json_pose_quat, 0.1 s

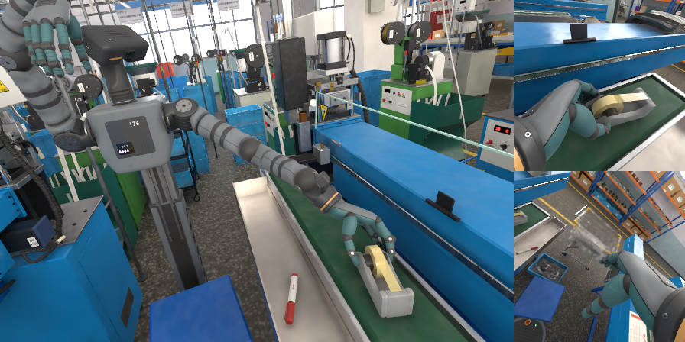R 383 21 1425, 0 0 -100, 100 0 0, 96, tips 15 -12 123, 21 106 124, 4 106 125, -13 107 122, -28 104 102. L 629 536 964, 66 -12 -75, -18 -98 0, 52, tips 15 -15 124, 21 -82 125, 4 -82 125, -13 -83 121, -27 -78 109. Camera 1048 257 1420, -90 13 -42, 20 97 -14
{"right": {"position": [0.383, 0.021, 1.425], "rotation": [0.001, -0.708, -0.707, 0.001], "gripper": 0.096, "thumb": [0.015, -0.012, 0.123], "index": [0.021, 0.106, 0.124], "middle": [0.004, 0.106, 0.125], "ring": [-0.013, 0.107, 0.122], "little": [-0.028, 0.104, 0.102]}, "left": {"position": [0.629, 0.536, 0.964], "rotation": [0.030, 0.930, -0.086, 0.355], "gripper": 0.052, "thumb": [0.015, -0.015, 0.124], "index": [0.021, -0.082, 0.125], "middle": [0.004, -0.082, 0.125], "ring": [-0.013, -0.083, 0.121], "little": [-0.027, -0.078, 0.109]}}

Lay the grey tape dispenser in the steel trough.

{"right": {"position": [0.383, 0.020, 1.425], "rotation": [0.001, -0.708, -0.706, 0.000]}, "left": {"position": [0.629, 0.536, 0.966], "rotation": [0.029, 0.930, -0.085, 0.356], "gripper": 0.037, "thumb": [0.019, -0.057, 0.110], "index": [0.021, -0.057, 0.120], "middle": [0.004, -0.068, 0.122], "ring": [-0.013, -0.076, 0.120]}}
